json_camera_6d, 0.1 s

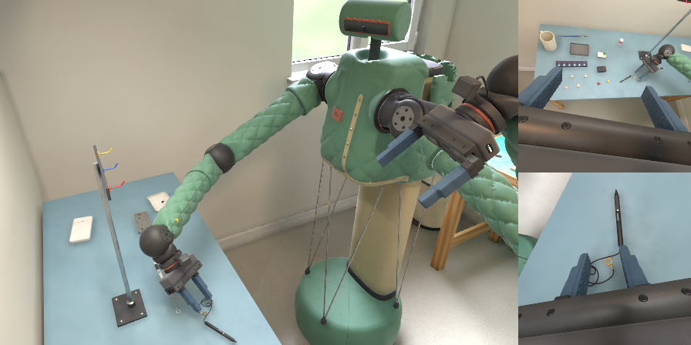R -157 353 1031, 57 81 11, -47 44 -76, 40. L 227 7 585, -74 65 18, -24 -51 83, 110. Camera 1668, -1 -87 -50
{"right": {"position": [-0.157, 0.353, 1.031], "rotation": [0.669, -0.385, -0.635, -0.472, 0.439, -0.764], "gripper": 0.040}, "left": {"position": [0.227, 0.007, 0.585], "rotation": [-0.629, -0.569, -0.530, -0.238, -0.508, 0.828], "gripper": 0.110}}

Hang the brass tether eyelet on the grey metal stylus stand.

{"right": {"position": [-0.156, 0.355, 1.031], "rotation": [0.669, -0.385, -0.636, -0.472, 0.440, -0.764], "gripper": 0.040}, "left": {"position": [0.227, 0.007, 0.585], "rotation": [-0.629, -0.570, -0.529, -0.237, -0.507, 0.828], "gripper": 0.110}}
